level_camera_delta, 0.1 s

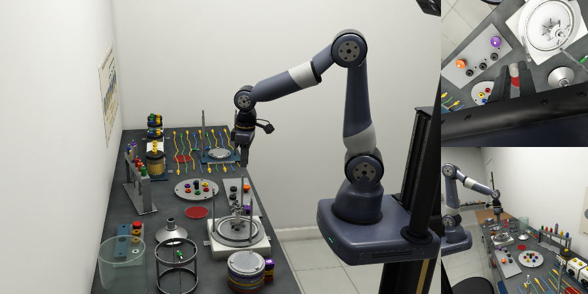R 83 615 1306, 0 100 1, -24 0 -97, 15. Base. Camera 1713, 0 39 92, 100 0 0

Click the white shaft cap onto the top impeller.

R490485452499491500485 B500500500
